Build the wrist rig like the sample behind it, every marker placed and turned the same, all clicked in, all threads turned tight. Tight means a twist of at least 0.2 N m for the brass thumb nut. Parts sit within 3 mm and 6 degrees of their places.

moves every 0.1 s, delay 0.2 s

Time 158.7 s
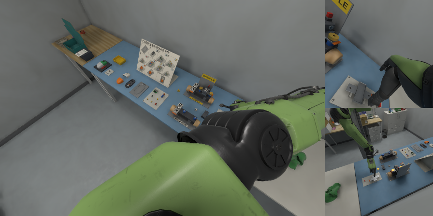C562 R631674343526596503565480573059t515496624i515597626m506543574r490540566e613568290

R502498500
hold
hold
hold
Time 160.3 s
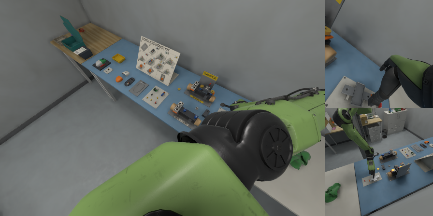C562 R634674343529595504568476569059t515496624i515597626m506543574r490540566e613569288

R500517500e500513508
Re499504509
hold
hold
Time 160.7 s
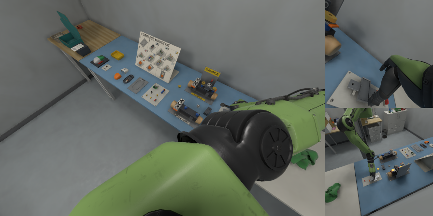C562 R634672343529595505568475569059t515496624i515597626m506543574r490540566e613567290

hold
hold
hold
hold
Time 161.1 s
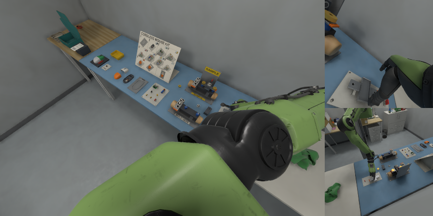C562 R634673343529595505568476569059t515496624i515597626m506543574r490540566e613568290

hold
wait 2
R500503501499499502500
R501507502498497504500
R503511502496495507500
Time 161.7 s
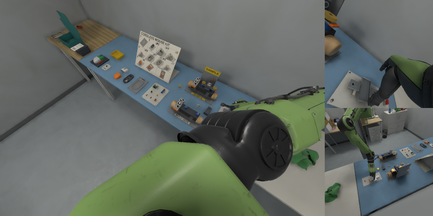C562 R634673343528596505567477570059t515496624i515597626m506543574r490540566e613568290

R503513502496493509500
R503514503495491511500
R503514503495490513500
R502511501496490512500
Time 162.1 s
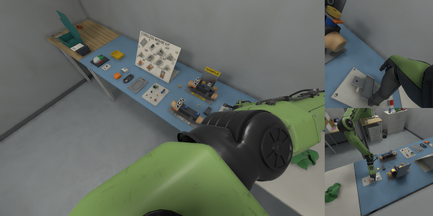C562 R635678344518598502564487576059t515496624i515597626m506543574r490540566e613569289

R501509500497492510500
R500509500499494507500
R500510499500496505500
R500511499501498502500
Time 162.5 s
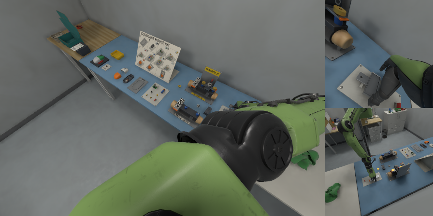C562 R635682344503600498554500584059t515496624i515597626m506543574r490540566e613572286

R500510500502499501500
R499508500
R499506500501501500500
R499504500
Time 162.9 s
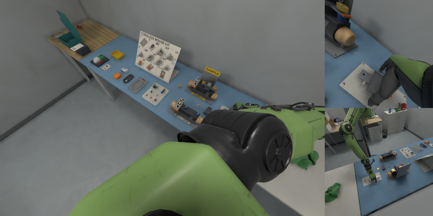C562 R635687344499600500551500586059t515496624i515597626m506543574r490540566e612579281

hold
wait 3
R500500500t500508500i500493500
Rt500512500i500489500
Rt500511500i500490500
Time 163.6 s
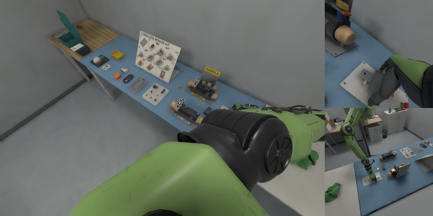C562 R635688344499600501552500585059t515496624i515597626m506543574r490540566e612581280

Rt500510500i500490500
Rt500506500i500495500
Rt501519499i502482499m500500497r500500497
Rt502532496i503469496
Rt502535495i503466495m500500497r500500497
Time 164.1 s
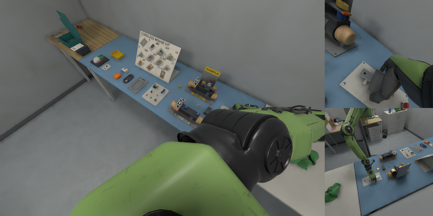C562 R635688344499600501552500585045t515505624i515588626m506543574r490540566e612581280

Rt502537493i502464493m500500497r500500497
Rm500500497
R500496500m500500497r500500497
R501491501498499500500i505464494m500500497r500501497
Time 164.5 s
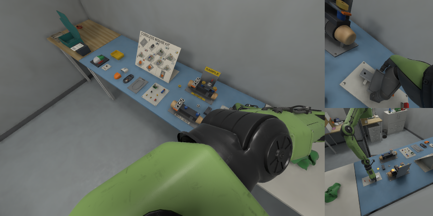C562 R635688344499600501552500585043t515507624i514587625m506543569r490540561e612581280

R500486501498500498500
R499484501498504496500m500500497r500501497
R498483501499507493500
R498484500501509490500
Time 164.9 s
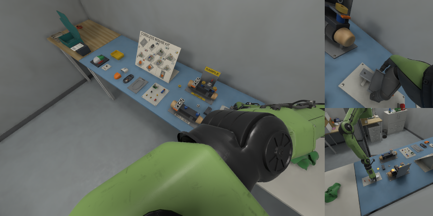C562 R635684344501600499553500585043t515507624i516587626m506543566r490541558e613576283

R496485499504510488500m500501498r500501499
R494485498505510488500
R486484499506508489500
R476484500506506490500t504536493m500501500r500501500
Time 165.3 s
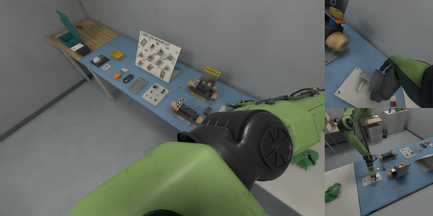C562 R634678344515599501563489577043t514507624i516587626m506544563r490542556e613568289

R465484502505503493500
R457485502504500496500
R457486501502498498500
R463487500502498499500
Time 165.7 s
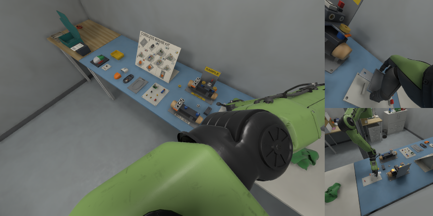C562 R621670345528596508566475571044t515507624i516587626m506545563r490543556e612566293

R472490500
R479492499501499499500
R486495499
hold
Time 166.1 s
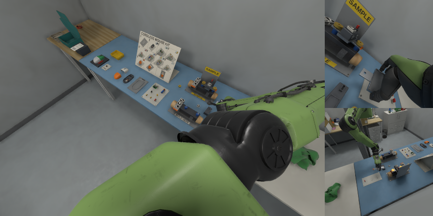C562 R609666345529595510564473572044t516507624i516587626m506545563r490543556e612566294

hold
R500500500
hold
R500499499
R500498499
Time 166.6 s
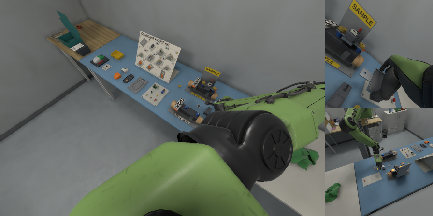C562 R607665345529595510563473572044t516507624i516587626m506545563r490543556e612567294

R499497500
hold
hold
hold
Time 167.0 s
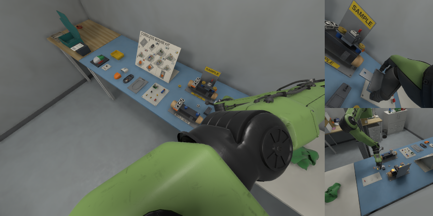C562 R607664345529595511563472572044t516507624i516587626m506545563r490543556e611566295

R493500499499500501500
R483499497499500502500
R472497495499500503500t504536493i502464493
R464493494499500504500
R456490493499500504500
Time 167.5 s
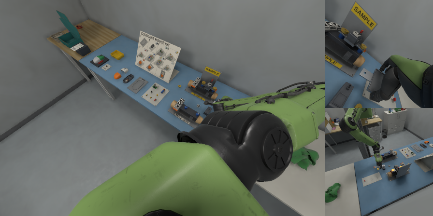C562 R604664344528595510563474573044t516507624i516587626m506545563r490543556e612568293

R450486493499500505500
R448483493499499506500
R449480494499498506500
R451478493498497506500
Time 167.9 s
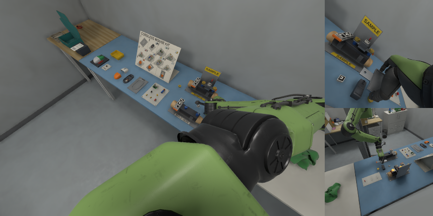C562 R583660341522597509565479573044t518507624i515587625m506545563r490543556e610580286

R452477493498497507500t501536494
R454481493498496508500
R459488493497495508500
R473503495496496507500
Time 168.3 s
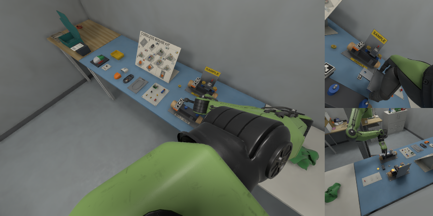C562 R565652339514599508564485576044t518507624i515587625m506545563r490543556e606591282

R487515498496498505500
R496519500497499504500t500537494
R499517500498499503500
R500514500498500502500
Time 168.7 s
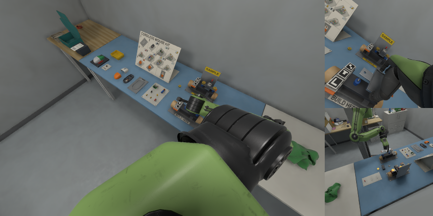C562 R553653337504600503561495579044t517507624i515587625m506545563r490543556e599603277

R500510500
R499505500
hold
hold
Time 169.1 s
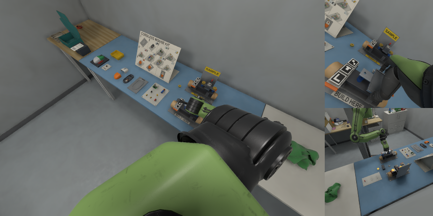C562 R553658337502600501561498579044t515507625i515587625m506545563r490543556e598605275

hold
R500500500500500500500
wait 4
R500500499500499501500
R501501499
hold
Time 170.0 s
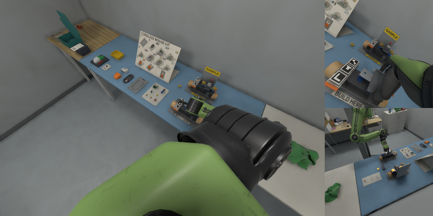C562 R552658337501600501561499579044t515507625i515587625m506545563r490543556e598605275

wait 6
R500500500
R500501500
R500502500
R499503500e500503500
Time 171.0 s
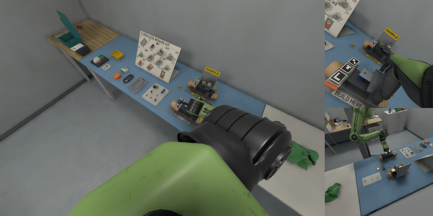C562 R553659337501600501560499580044t515507625i515587625m506545563r490543556e599604274

R499504500e501504500
R499504500e501505501
R500504500e501505501
R500504500e501505501
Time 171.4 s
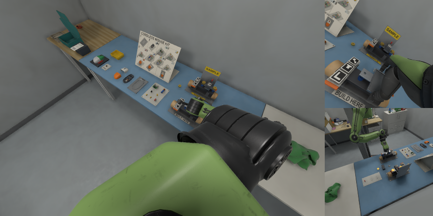C562 R553659337501600501560499580044t515507625i515587625m506545563r490543556e599604274

R500505500e501505501
R500504499e501505501
R500504499e501505501
R499503500e501505502
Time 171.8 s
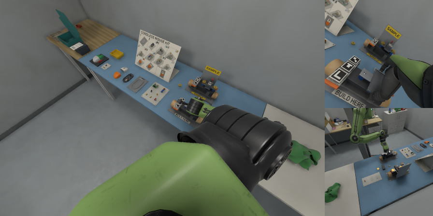C562 R553659337501600501560499580044t515507625i515587625m506545563r490543556e599604274

R499503500e501504501
R499502500e501503501
R500501500500500500500e501501500
Re501501500
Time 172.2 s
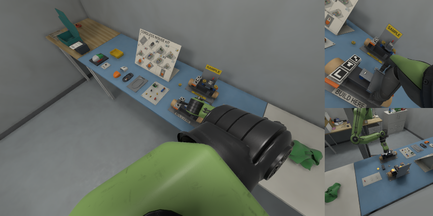C562 R553659337501600501560499580044t515507625i515587625m506545563r490543556e599604274

hold
hold
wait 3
Rt504548488i505454488
R500500500t503539493i504462493
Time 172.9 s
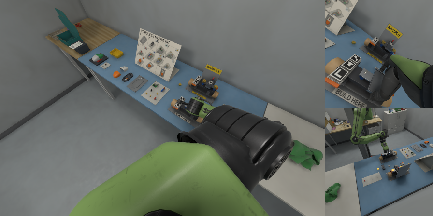C562 R553659337501600501560499580044t515507625i515587625m506545563r490543556e599604274

Rt500513500i499487500
Rt500499500i498501500
R500500500t500497500i498502500
Rt500497500i499503500
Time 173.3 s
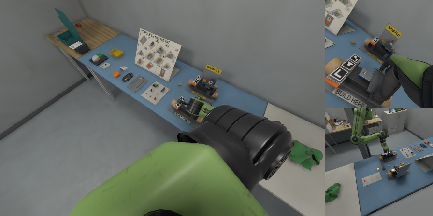C562 R552659337501600501560499580046t515506625i516588626m506545563r490543556e599604274

Rt500496500i500503500
Rt500493500i500506500m500499505r500498504
Rt500495500m500500506r500499505
Rm500500506r500499505
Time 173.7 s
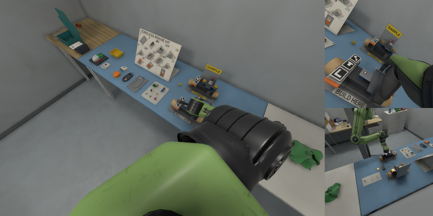C562 R553659337501600501560499580054t515500625i515593626m506545564r490543557e599604274

Rm500500505r500499505
R500498500m500499505r500499505
R500492500501500499500i500499500r500499504
R501484500502500498500
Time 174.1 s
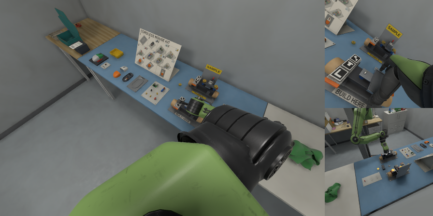C562 R553659337501600501560499580058t515497625i515596626m506544571r490541563e599604274

R509477500504502495500m500500501
R519473500505505492500t500503500i500497500
R532476502507507489500t500511500i500489500
R541484504507508488500t500511500i500489500
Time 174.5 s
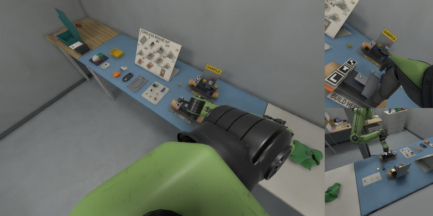C562 R557650337508600506562491578056t515498625i515594626m506544574r490540566e603597280

R545503505506506491500t500510500i500490500
R545521505503504495500t500510500i500489500
R543532502t500510500i500495500
R541536499499501501500t500503500i500495500
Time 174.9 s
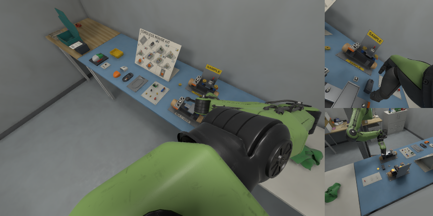C562 R572649339520597513566477571038t515510625i515582626m506544574r490540566e609583286

R538534496498501502500t500502500
R536529494498501503500t500499500
R531522494498501502500t501508499i501491499m500500499r500500499
R525516494498501501500t500503500i500499500m500499500r500499500
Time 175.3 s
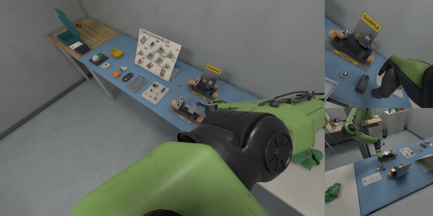C562 R591664338518598510568480570028t515516625i515576626m506544574r490540566e612571290

R518511495498501501500t500501500r500500501
R515508496m500500501r500500501
R511506497
R509504497499500501500
